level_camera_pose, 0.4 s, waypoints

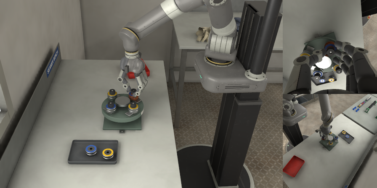R -25 809 1219, 3 100 -1, 92 -3 -39, 25, tips 0 -23 175, 30 22 177, 0 25 178, -30 23 177. Camera 949, 1 57 82, 100 -2 0
R494702555503600499592497461025t500500500i500500500m500500500r500500500

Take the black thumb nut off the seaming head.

R494702555503600499592497462007t500519491i500488496m500482495r500489497
